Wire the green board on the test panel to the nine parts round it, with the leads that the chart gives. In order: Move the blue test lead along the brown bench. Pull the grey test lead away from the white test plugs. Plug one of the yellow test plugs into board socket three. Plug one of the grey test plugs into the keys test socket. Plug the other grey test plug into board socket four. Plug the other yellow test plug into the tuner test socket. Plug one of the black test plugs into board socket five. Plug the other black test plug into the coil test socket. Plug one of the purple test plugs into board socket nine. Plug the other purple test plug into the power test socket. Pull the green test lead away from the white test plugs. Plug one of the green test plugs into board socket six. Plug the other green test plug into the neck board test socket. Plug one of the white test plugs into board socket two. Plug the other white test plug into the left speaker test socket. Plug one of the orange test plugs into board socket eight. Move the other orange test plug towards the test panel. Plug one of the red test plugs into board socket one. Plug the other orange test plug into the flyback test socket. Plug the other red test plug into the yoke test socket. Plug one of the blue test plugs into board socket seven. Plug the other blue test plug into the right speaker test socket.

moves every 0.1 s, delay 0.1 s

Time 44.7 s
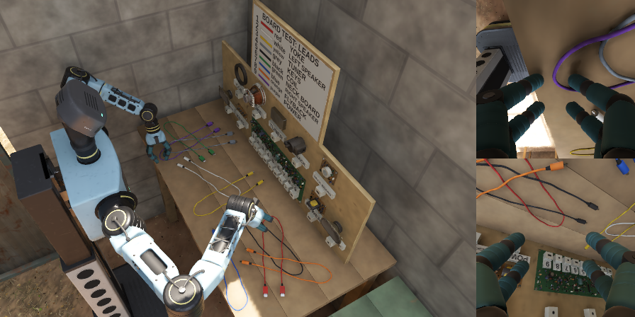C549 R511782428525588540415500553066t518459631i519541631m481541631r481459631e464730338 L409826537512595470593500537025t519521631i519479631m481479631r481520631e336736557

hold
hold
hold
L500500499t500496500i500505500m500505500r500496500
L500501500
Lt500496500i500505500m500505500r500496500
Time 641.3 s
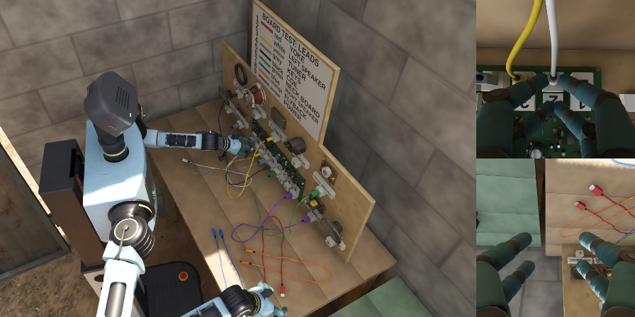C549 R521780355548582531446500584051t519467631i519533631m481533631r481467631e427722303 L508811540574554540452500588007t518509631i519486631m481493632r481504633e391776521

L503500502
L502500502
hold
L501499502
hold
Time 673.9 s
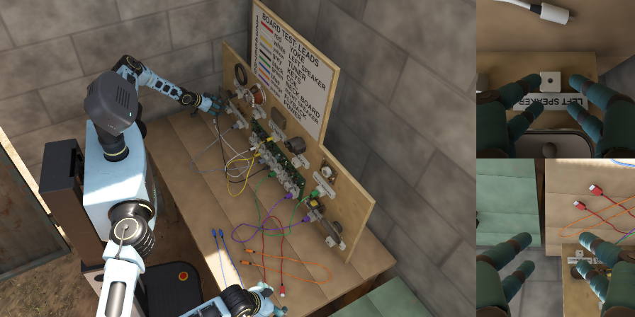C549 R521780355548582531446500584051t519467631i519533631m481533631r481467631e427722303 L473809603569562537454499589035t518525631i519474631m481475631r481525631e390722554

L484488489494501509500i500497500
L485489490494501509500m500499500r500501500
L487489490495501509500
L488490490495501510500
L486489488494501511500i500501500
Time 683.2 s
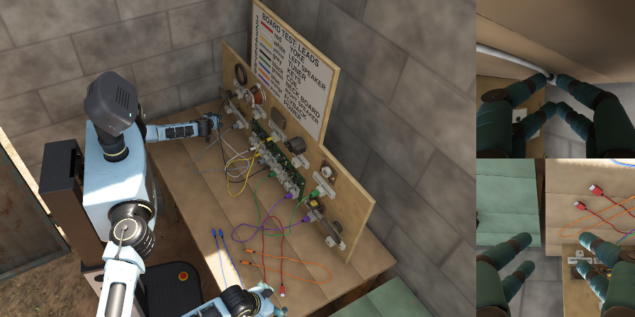C549 R521780355548582531446500584051t519467631i519533631m481533631r481467631e427723303 L467824599517553583402500520008t518508631i519484632m481495630r481507630e391775522

L499490500500510500500t500496499i500508498m500503499r500497499
L499488501500514500500
L499488501499518500500
L499489501499521500500i500507497
L499491501499523500500
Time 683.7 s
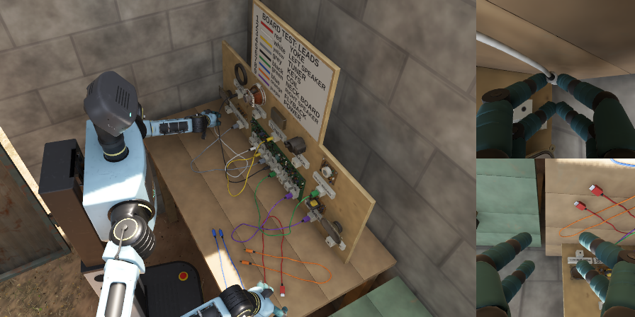C549 R521780355548582531446500584051t519467631i519533631m481533631r481467631e427723303 L467820599530553579406500535008t518508632i519484632m481494631r481507631e385771525

L499492500499524501500
L500492500499524501500t500495497i500508497m500504498r500496498
L500493500499524501500i500509497m500505498r500495498
L500493500499523500500t500494497i500510497m500506497r500494497
L500493500498522500500
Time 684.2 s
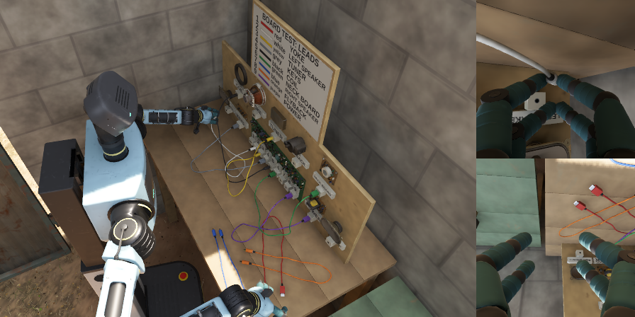C549 R521780355548582531446500584051t519467631i519533631m481533631r481467631e427723303 L468817599552555566422499562008t518508631i519484632m481494631r481507630e375760533

L500494500499519500500m500506497
L500495500499515501500r500494497
L500497500499510501500i500509497m500505498r500495498
Lt500496499i500507498m500503499r500497499
L499499500500503500500
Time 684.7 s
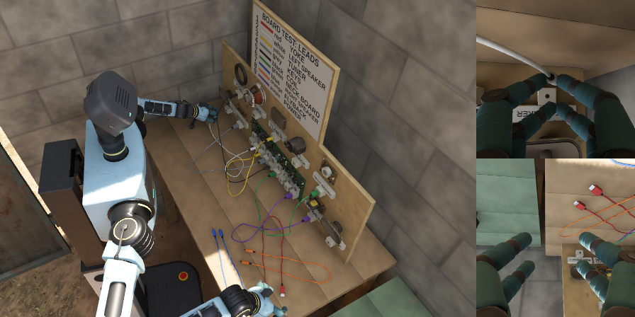C549 R521780355548582531446500584051t519467631i519533631m481533631r481467631e427723303 L468816599565556552437500578008t518508631i519484632m481495630r481507630e373748540

L499499500
hold
hold
hold
Le499504497
Le497512491
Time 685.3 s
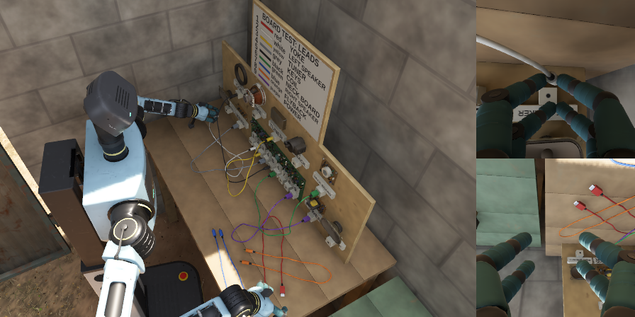C549 R521780355548582531446500584051t519467631i519533631m481533631r481467631e427723303 L468816599565556551439500579008t518508631i519484632m481494631r481507630e373747541

Le496520485
L499499500e497527480
Le498531476
Le501534473
Le505537469
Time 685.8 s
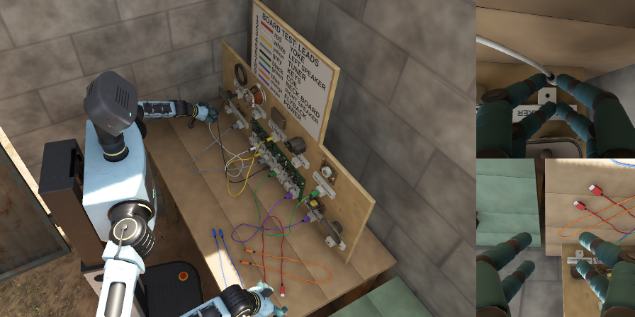C549 R521780355548582531446500584051t519467631i519533631m481533631r481467631e427723303 L468815599565556551439500579008t518508631i519484632m481494631r481507630e372754535

Le510540465
Le516542461
Le522541459
hold
Le514519480
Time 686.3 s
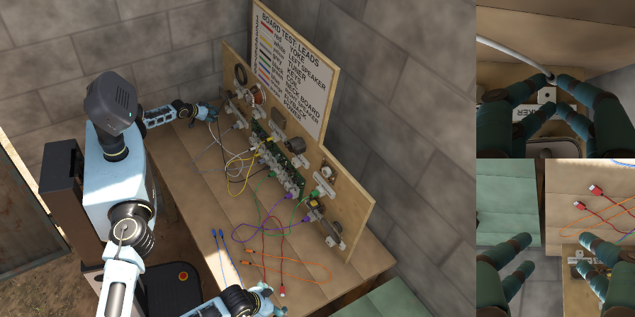C549 R521780355548582531446500584051t519467631i519533631m481533631r481467631e427723303 L468815599565556551439500579008t518508631i519484632m481494631r481507630e375769522

hold
hold
hold
hold
hold
hold
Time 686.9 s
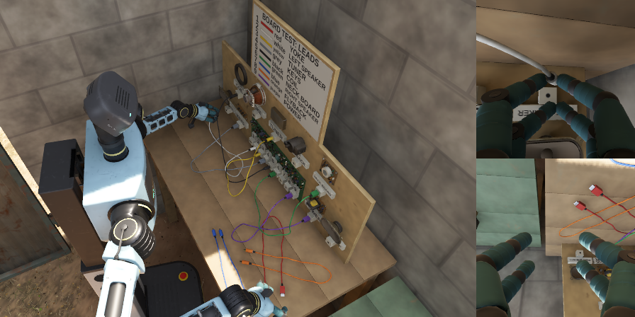C549 R521780355548582531446500584051t519467631i519533631m481533631r481467631e427723303 L468815599565556551439500579009t518508631i519484632m481494631r481507630e379774517

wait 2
L500500500500502500500t500494497i500508498m500505498r500495498
L501500501500504500500t500493497i500510497m500507497r500493497
L502500502500508500500
L503500503500512500500i500511496
L504499503500515500500
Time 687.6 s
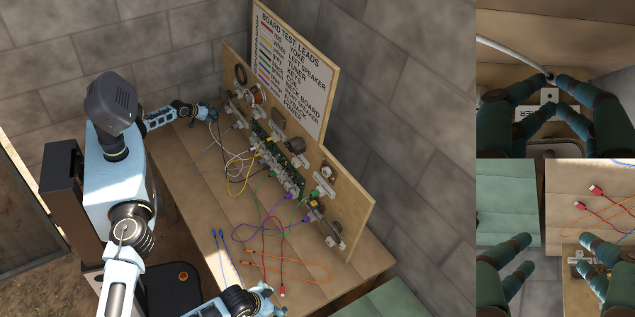C549 R521780355548582531446500584051t519467631i519533631m481533631r481467631e427723303 L469816599568556548443500582008t518507631i519483632m481495630r481507630e378772519

L504500504499515500500t500492496i500513495m500509496r500491496
L503499504500513500500t500491496i500515495m500511495r500489495
L502498503500510500500t500490495i500517493m500512493r500487494
Lt500491496i500515494m500510495r500489495
Lt500494497i500511496m500506497r500493497
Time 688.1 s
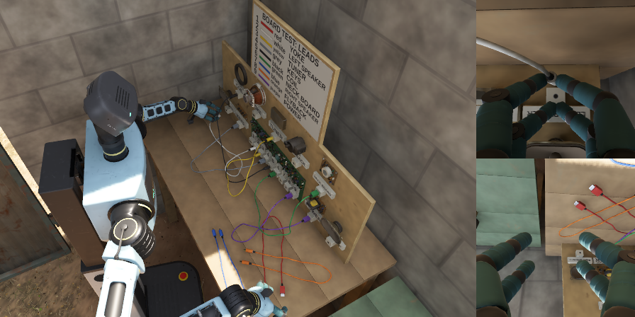C549 R521780355548582531446500584051t519467631i519533631m481533631r481467631e427723303 L471816600575556535458500591007t518507630i519484632m481495630r481506630e376763530

L500499500
hold
hold
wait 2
L502495502500502499500
L505491505501505499500
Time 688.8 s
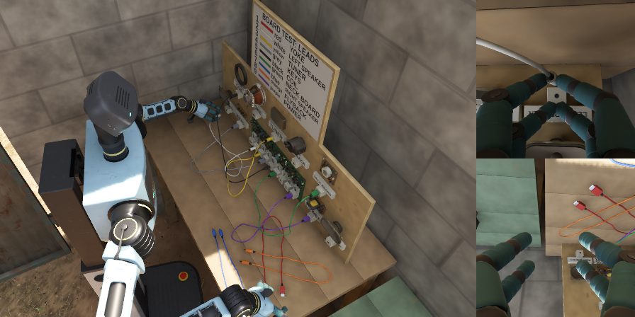C549 R521780355548582531446500584051t519467631i519533631m481533631r481467631e427723303 L471816600576556534459500591007t518507630i519484632m481495630r481507630e377763531

L507488507501507498500
L508488507501508498500
L508489506501507498500
L507492505
hold
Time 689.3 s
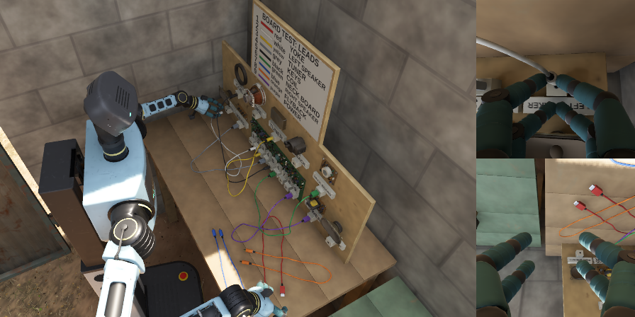C549 R521780355548582531446500584051t519467631i519533631m481533631r481467631e427723303 L474812602579554528467500594007t518507630i519484632m481495630r481507630e380763532

L502497501
hold
hold
hold
hold
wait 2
